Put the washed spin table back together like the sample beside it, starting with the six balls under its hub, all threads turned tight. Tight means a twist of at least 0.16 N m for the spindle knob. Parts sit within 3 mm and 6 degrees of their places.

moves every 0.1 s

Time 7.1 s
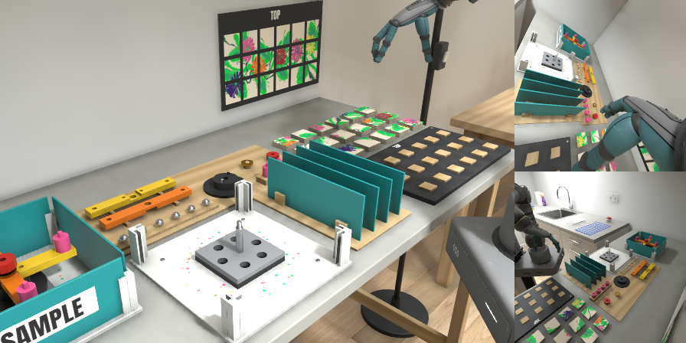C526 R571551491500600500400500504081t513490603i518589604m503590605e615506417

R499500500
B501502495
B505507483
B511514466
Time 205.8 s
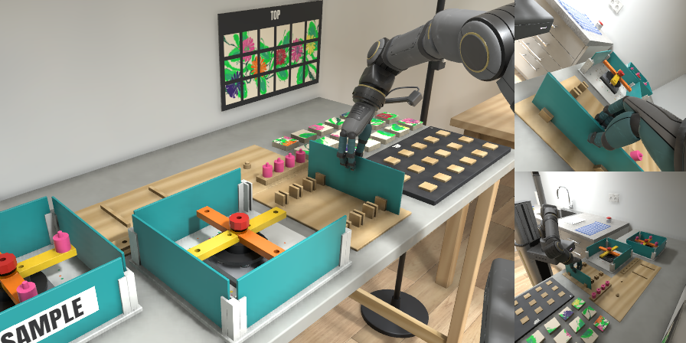C526 R547599471500600500428500431005t513531605i520550605m506548606e582530419

Ri500494500m500495500
Rt500501499i500494500m500499499
Rt501509497i499497499m499495497
Rt501515494i498496497m499493496
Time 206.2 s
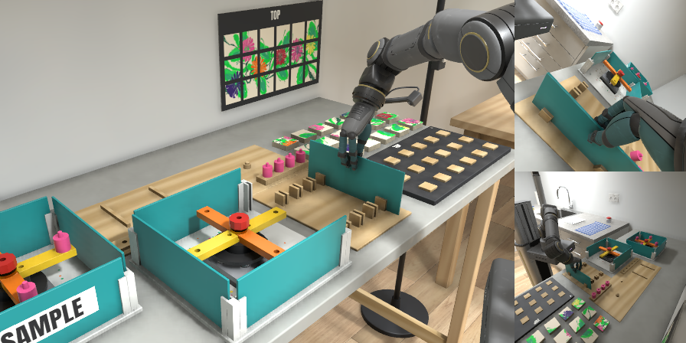C526 R547599471500600500428500431001t513532605i521545606m506545606e582530419

Rt502520493i498495497m499492496
Rt502518493i498494497
hold
Rm499491495
hold
R500493500
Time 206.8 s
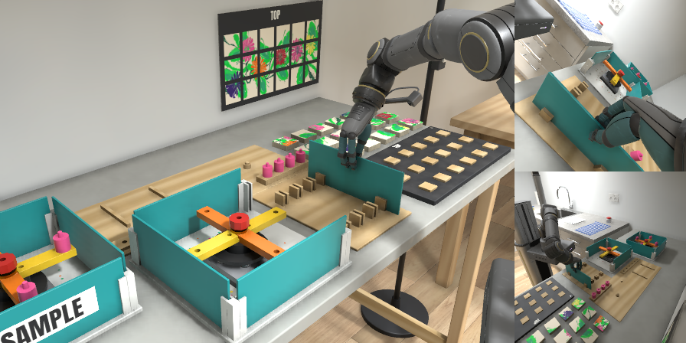C526 R547599471500600500428500431000t513534605i520546605m505545606e582530419

R500483500
R498468499
R496454496
R488446487500500501500
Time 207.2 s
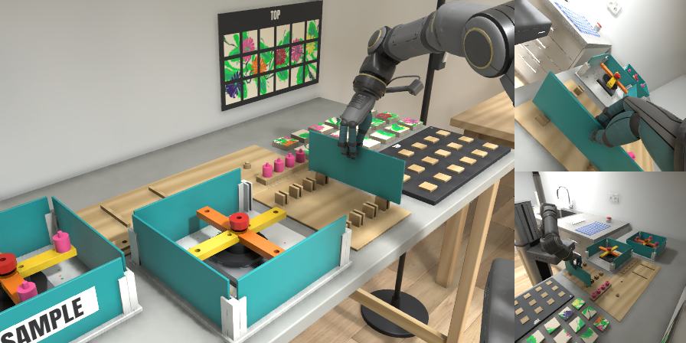C526 R546591470500600500428500431000t513534605i520546605m505545606e583528417

R476444474
R464451460500500502500
R455463449499500502500
R449475443
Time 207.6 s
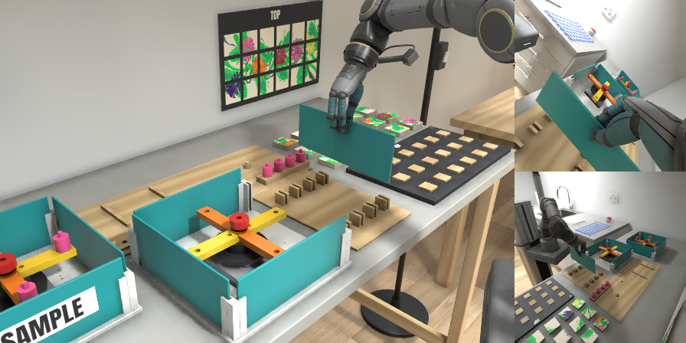C526 R537575461499600500428499431000t513534605i520546605m505545606e584521409

R446486440499500502500
R447497441499500502500
R450510445499500503500
R461520456
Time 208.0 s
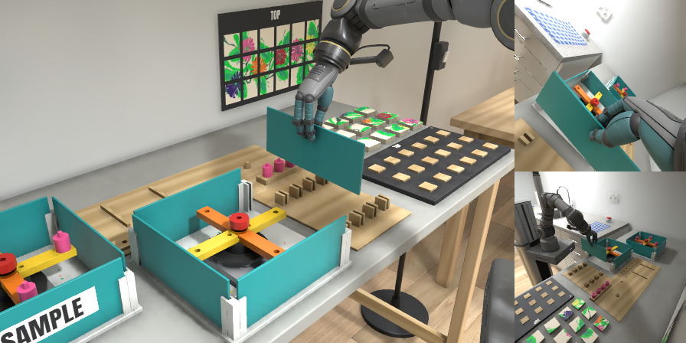C526 R520573442497600499428497431000t513534605i520546605m505545606e583517400

R474526471
R487523485t501516494i499492497m499492496
hold
R499506499
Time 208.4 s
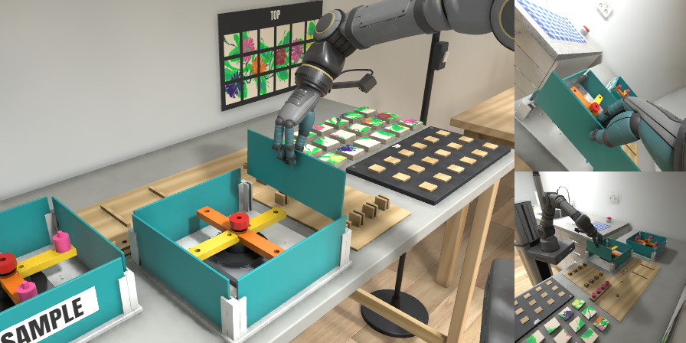C526 R514580435496600499428496431000t513534605i520546605m505545606e581516398

hold
hold
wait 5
R500501501501497500500
R500502501501495499500
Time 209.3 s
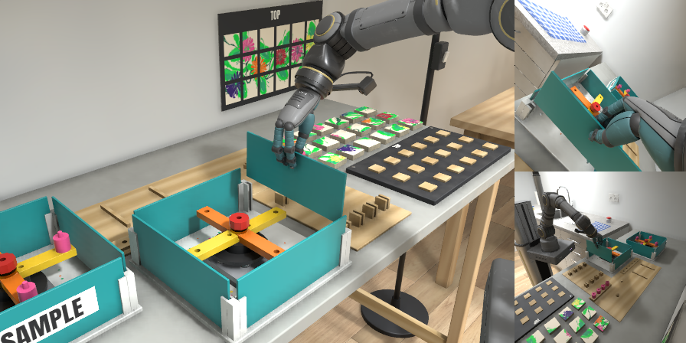C526 R514581435495600499428496431000t513534605i521546605m505545606e581517398

hold
R500502501501497499500
R500504501
R500506500
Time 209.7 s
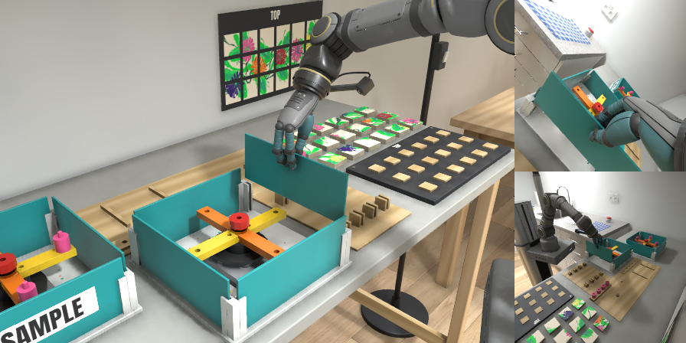C526 R514582435496600500431497428000t513534605i521546605m505545606e580517399

R501506499
R502505498
R502505499499500500500
R501506500499500499500
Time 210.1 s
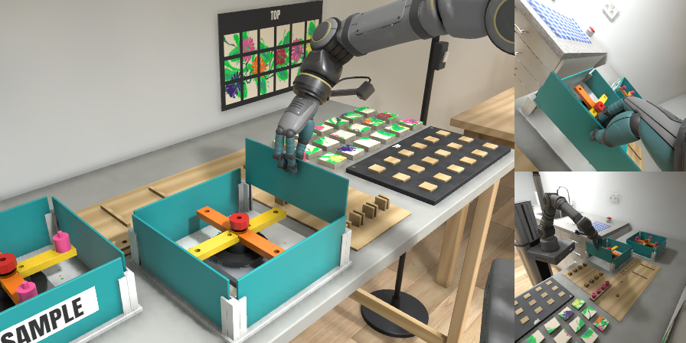C526 R514584434496600500431497427000t513534605i521546605m505545606e580517398

R500507501498500499500
R499508502
R499506502499500499500
hold
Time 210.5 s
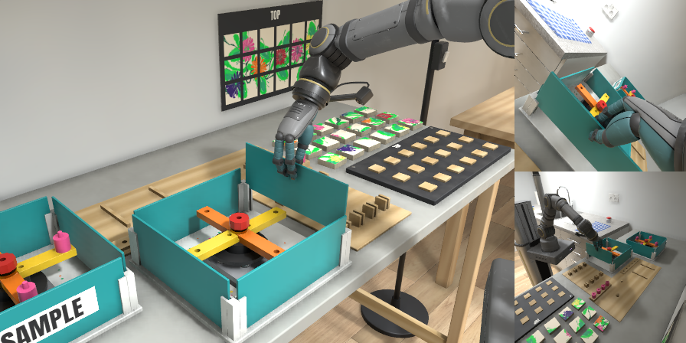C526 R514586435497600498431497427000t513534605i521546605m505545606e579518400

hold
R500500500
hold
hold
R500507500e495502498
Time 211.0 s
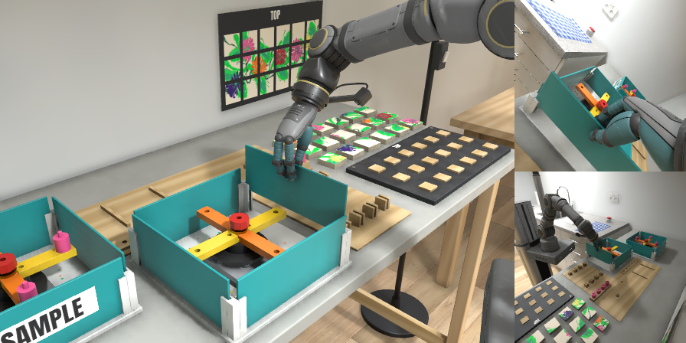C526 R514586435498600498431497428000t513534605i521546605m505545606e579519400

R500515501e494503500
R500525500
R500529500t500516493i497492496
R500527500
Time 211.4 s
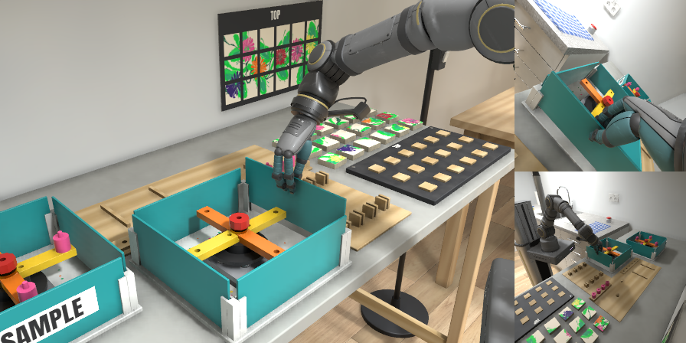C526 R514593435498600498431497428000t512534605i520546605m505545606e577520400

R500521500
R500512501
Rt501512496i499494498m500494498
Rt500504499i500498499m500498499
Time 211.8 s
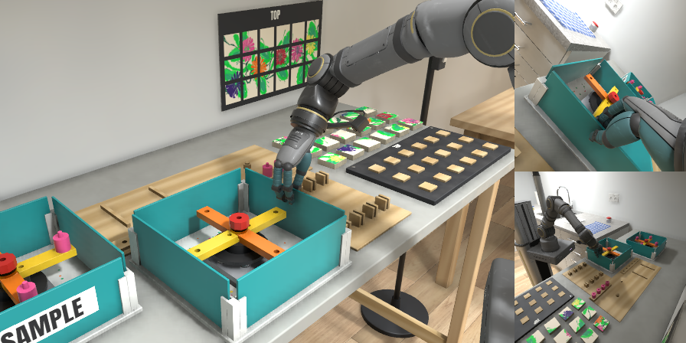C526 R514598435498600498431497427000t512534605i519546605m505545606e576521402

R500499500t500499500i500501500m500501500
Rt500499500i500501500
Rt500498500i500502500m500502500
Rt500498500i500502500m500502500
Rt500494500i500506500m500506500
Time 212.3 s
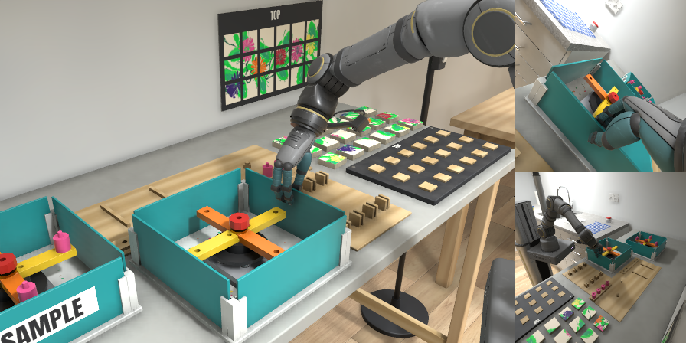C526 R514598435498600498431497428005t512531605i519549605m505548606e576521401

Rm500505499
Rt501496499i501503500
hold
hold
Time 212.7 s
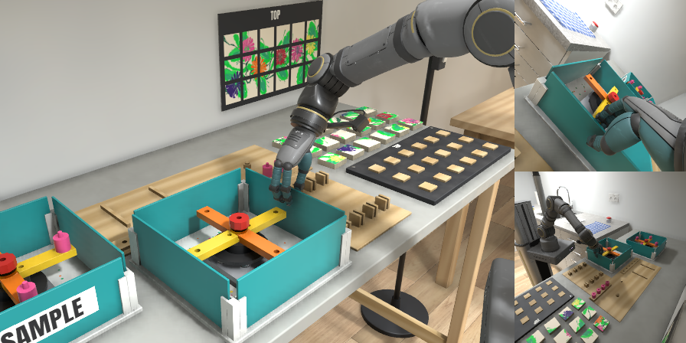C526 R514598435498600498431497428014t513526604i520553605m505552605e576521401

hold
hold
R500490500
R500480501t500496500i500504500m501504500
R500466503500501500500t500491500i500509500m501509500
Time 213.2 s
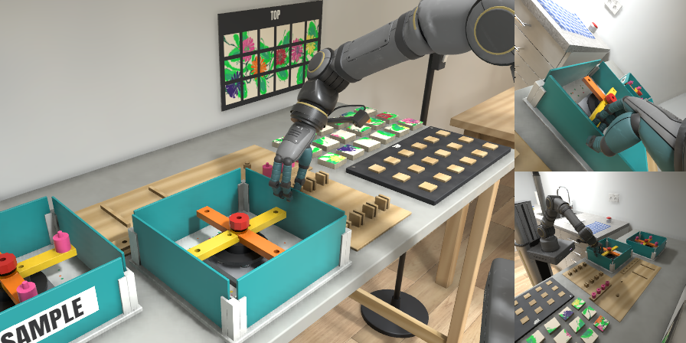C526 R514595435498600498431497428017t513525604i520554605m505554605e576521401

R499459507500504499500t500491500i500509500m500509500
R496458522500514499500
R493464539500526499500m500503500
R490480555501536500500
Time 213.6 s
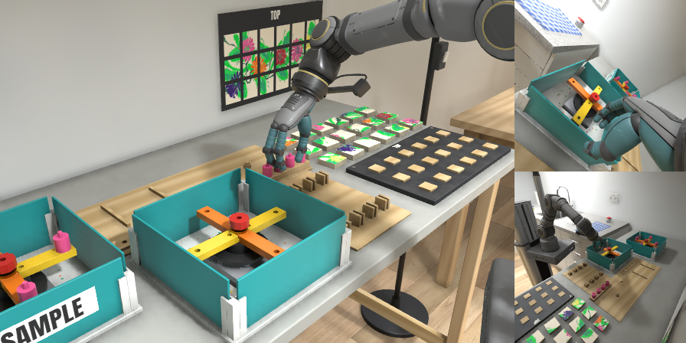C526 R512582442499600499420498440032t512517604i520562605m505562605e578519400

R489496565501542500500
R488512568501544500500
R488521570500545499500
R488526570500545499500
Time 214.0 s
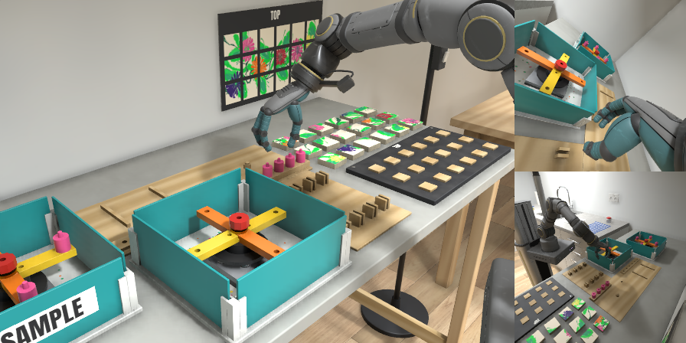C526 R509585463499600499402499483033t512517604i520562605m506562605e576523405

R488529569501544499500
R489531564501541500500
R490532556501536500500
R493530541501527500500
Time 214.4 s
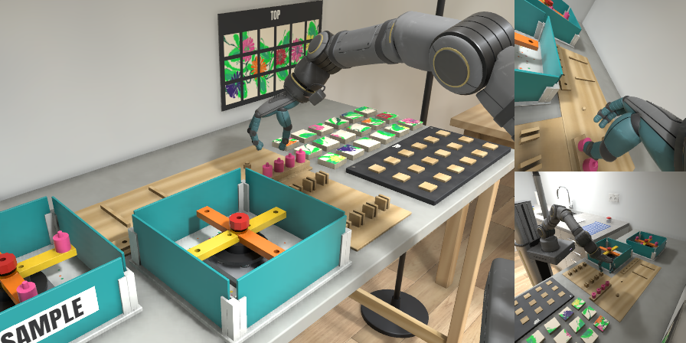C526 R506593481500600499402500521033t512517604i520562605m506562605e570532412

R495526526501517500500e487521507
R498518513
hold
hold
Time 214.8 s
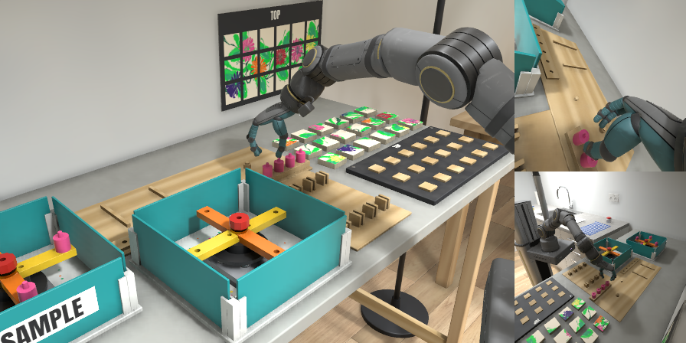C526 R505600488500600500407500536033t512517604i520562605m506562605e567538414

hold
hold
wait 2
R500510500
R500520499
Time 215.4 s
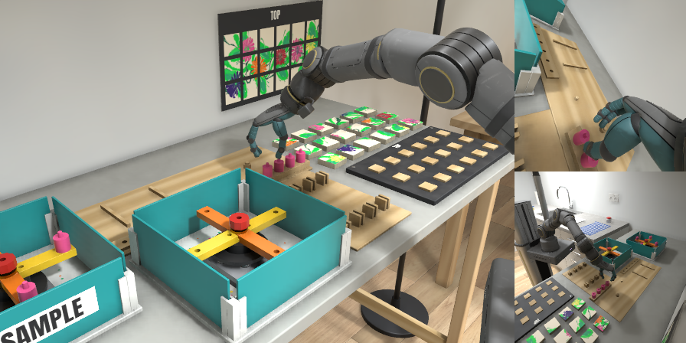C526 R505601488500600500407500536033t512517604i520562605m506562605e567538414

R500528499
R499528499t500502500i500498500m500497500
R500520500t500504500i500496500m500495500
R500512500i500496500
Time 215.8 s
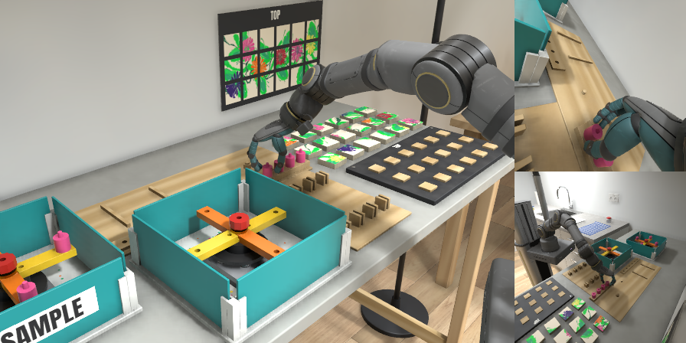C526 R505609487500600500407500536028t513519604i520560605m506559605e566540415

Rt500504500i500496500m500495500
Rt500503500i500496500m500495500
R500500500t500503500i500496500m500495500
Rt500503500i500496500m500495500
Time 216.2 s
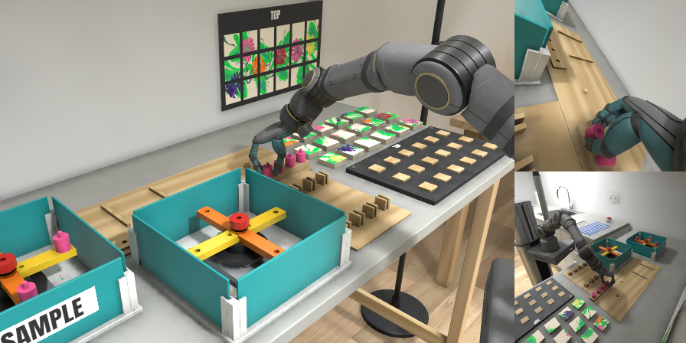C526 R505610487500600500407500536020t513522604i520555605m506554605e566541415

Rt500503500i500496500m500495500
Rt500499500i500496500m500501500
Ri500495500
Rt500504499i499499499m500496498
Rt501509498i499497499m500494498
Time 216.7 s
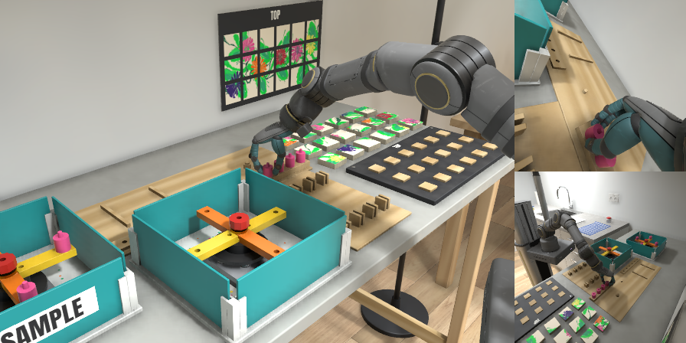C526 R505610487500600500407500536018t513522604i521552606m506554605e566541415

Rt501507499i499498499m500495499
Rt501507499i499497499
Rt500508498i499496498m499495498
R500494500
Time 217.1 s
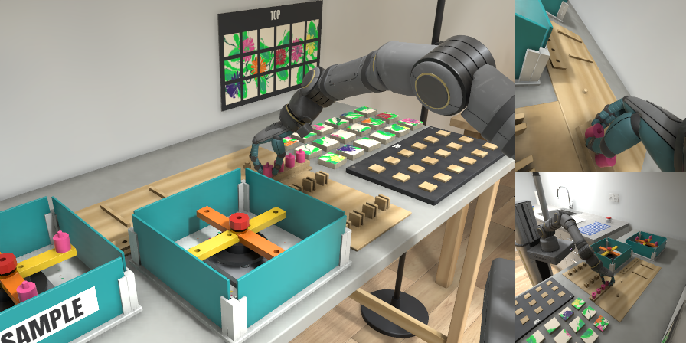C526 R505610487500600500407500536016t513524604i520552605m506553605e566541415

R500485500
R498470494i500496499
R495456485
R491449470
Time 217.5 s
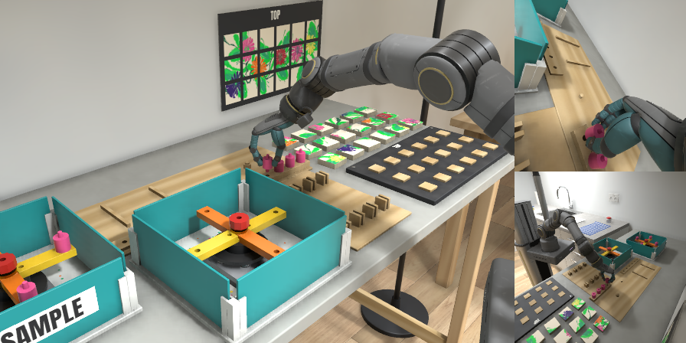C526 R504603486500600500407500536016t513524604i520552605m505552605e567538413

R487451456500499500500
R483458443
R480467435499498501500
R479474431499498501500t500510498i499496499m500495498e508472456
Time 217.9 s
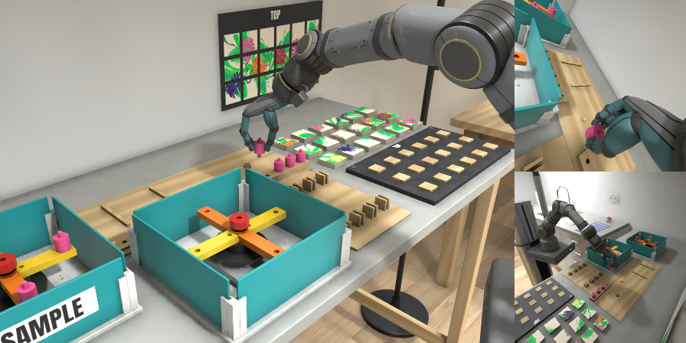C526 R499589471500600500406500535016t513524604i520552605m505552605e569526401

R478479429t500511497i499495499m500494498e509476457
R478481429499498500500t501512497m500493498e510480459
R478482428499498500500t501511497m500494498e511482463
R478483429499497500500t501512496m500493497
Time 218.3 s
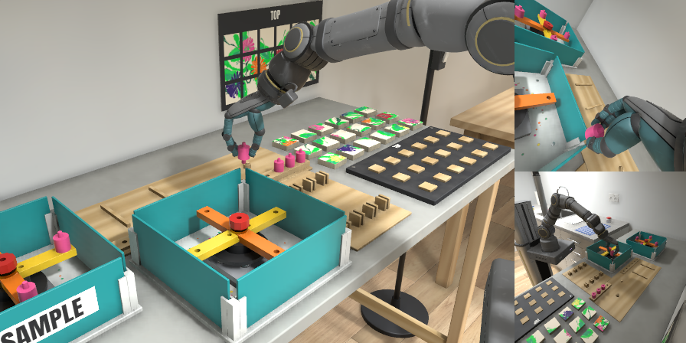C526 R492583448499600500406499533015t512524604i520552605m505552605e572519388

R478483428
R478485428500497500500
R478488427t501512497
R478496428499498501500
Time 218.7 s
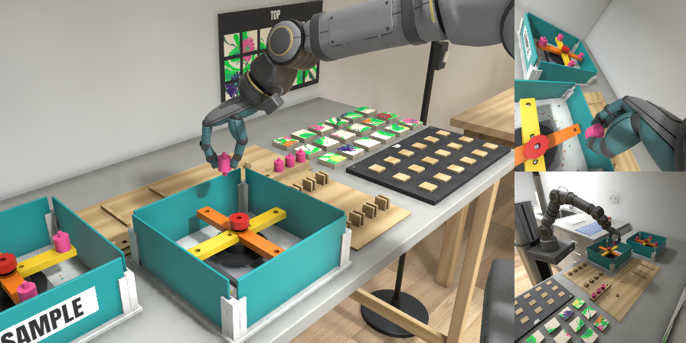C526 R486578428499600500405499531015t512524604i520552605m505552605e575515378

R478506429499498501500
R480520437499498501500
R484535450t500508498i499497499m500495498
R489542466i499496499
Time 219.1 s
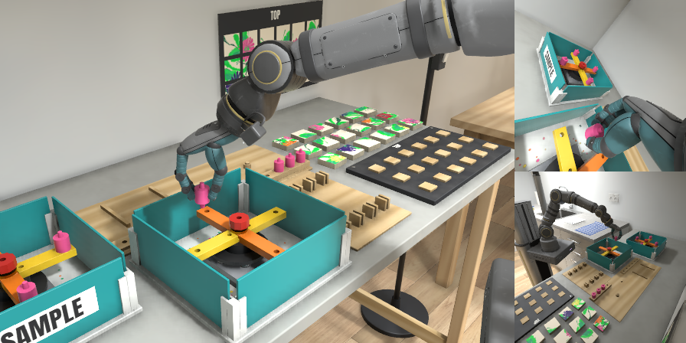C526 R478582405498600499404498528015t512524604i520552605m505552605e575516371

R495539482i499497499
R498528493
R500516499
hold
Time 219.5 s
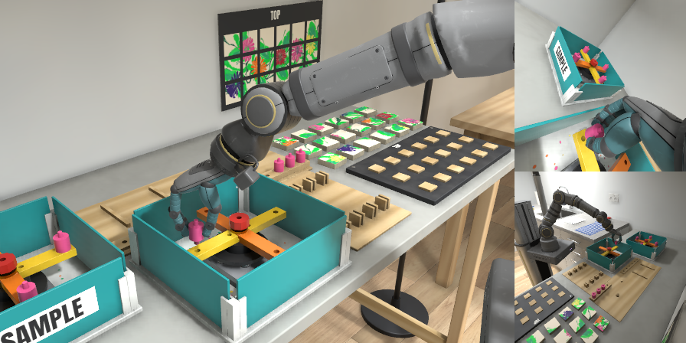C526 R477593400498600499404499528016t512524604i520552605m506552605e572518370

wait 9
R501499501
hold
hold
hold
R500502502500500498500
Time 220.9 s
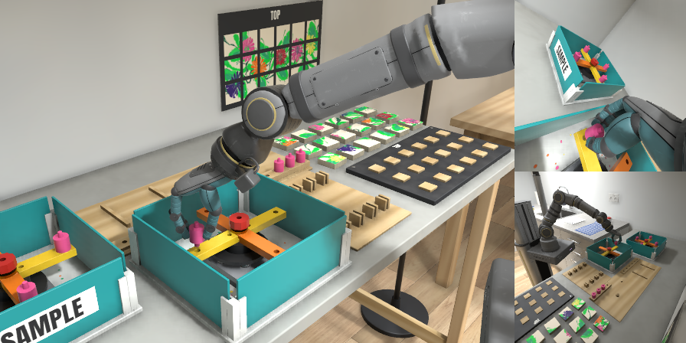C526 R477593400498600499404498528016t512524604i520552605m506552605e572518370

R499504503500500496500e493506496
R499505503e492506496
hold
R500503501
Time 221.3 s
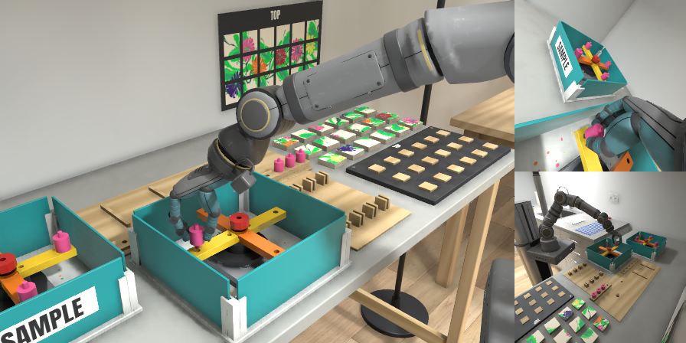C526 R477595401501600499404502528016t512524604i520552605m506552605e570519369

R500502501
R500504501
R500504501
hold
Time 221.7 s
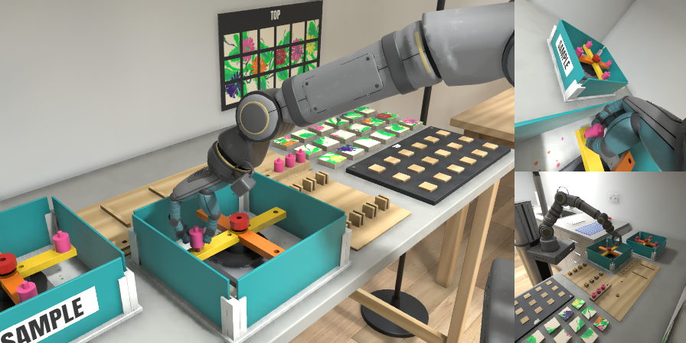C526 R477596401502600499404502528016t512524604i520552605m506552605e569520369

hold
hold
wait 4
R501502500
R501503500
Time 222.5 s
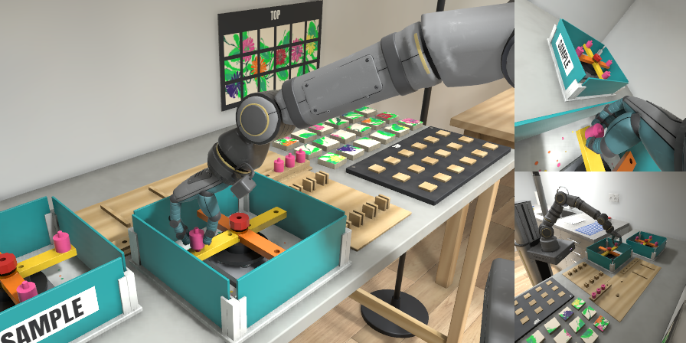C526 R477596401501600499404502528016t512524604i520552605m506552605e569520369

R501505500
R501505500
hold
Rt500506498i500498499m499496498
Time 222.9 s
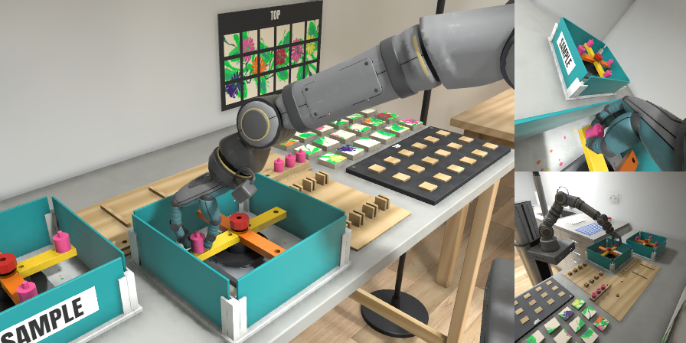C526 R477598400502600499404502528016t512524604i520552605m506552605e569520369

Rt500502500i500499500m500499500
R500499501t500499500i500501500m500501500
Rt500499500
Rt500498500i500502500m500502500
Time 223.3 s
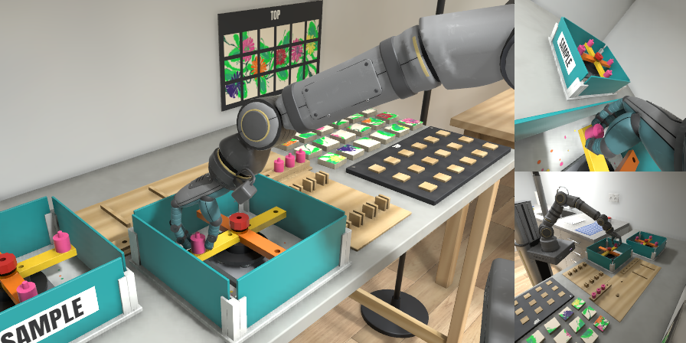C526 R477598400502600499404502528018t512522604i520553605m505553606e569520369

Rt500498500i500503500m500503500
Rt500495500i500506500m500507500
Rt500497500
Ri500504500
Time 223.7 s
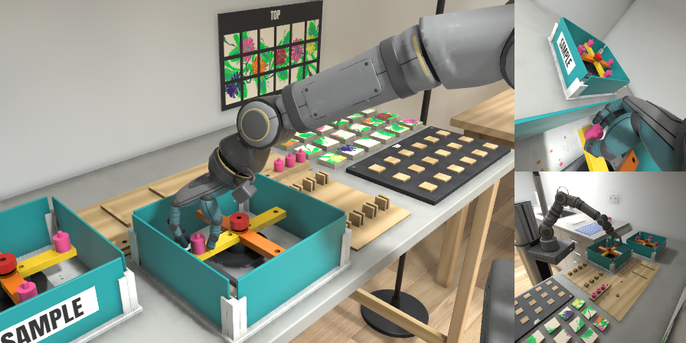C526 R477598400501600499404502528027t512519604i520558605m505559606e569520369

hold
Rt501500500
R500494501
R500485501
R501471504t500498500i500502500m500502500
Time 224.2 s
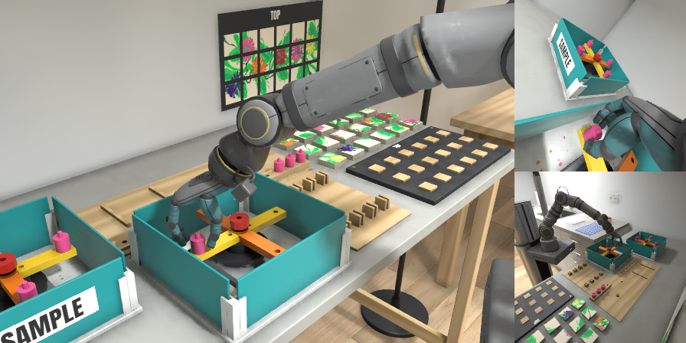C526 R477596400501600499404502528029t513518604i520560605m505560606e569520369

R504458510
R509454525
R515460543500501500500
R521474559
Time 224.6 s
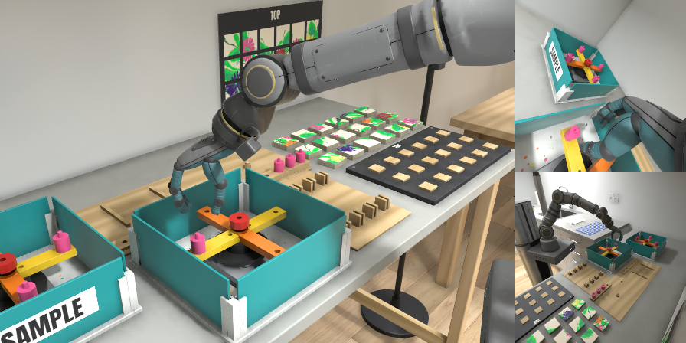C526 R478585404501600499404502528033t513517604i520562605m506562606e573517371

R524489568500502500500
R526501571
R526510573501502500500
R526514572501502500500e493507527
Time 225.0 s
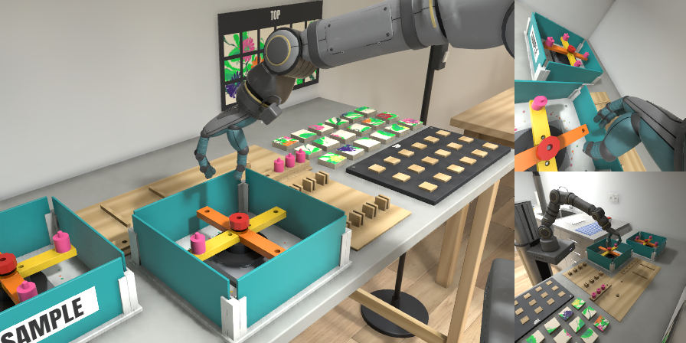C526 R487582427501600499405502530033t513516604i520562605m506562606e575516380

R526516572e490510528
R526516572500502501500
R526517572500502501500
R526517572500502501500
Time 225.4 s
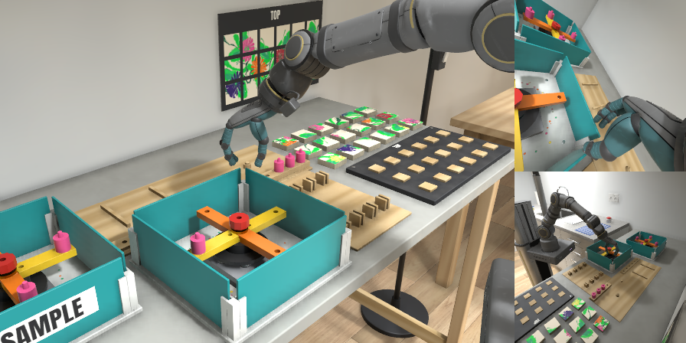C526 R495587450501600499405501532033t513516604i520562605m506562606e572519389

R526517572501502500500
R526517572501502500500
R526517572501502500500
R525517570500502501500
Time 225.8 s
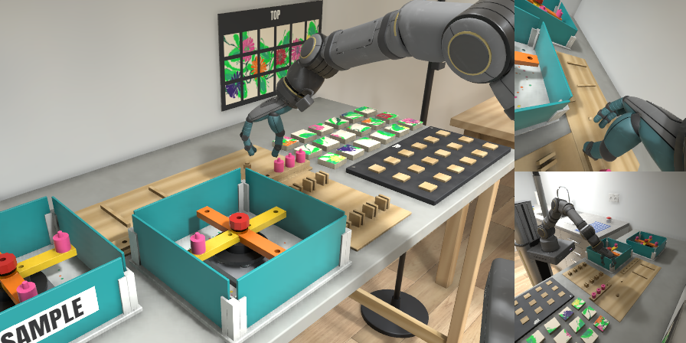C526 R503592472501600500406501534033t513516604i520562605m506562606e569526403

R524518566500502501500
R520517556
R515517540
R509514525
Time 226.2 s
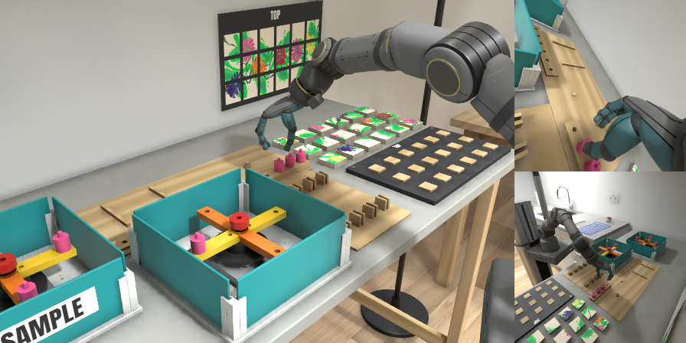C526 R509597490500600499406501535033t513516604i520562605m506562606e570537416

R504509512501501500500
hold
hold
hold
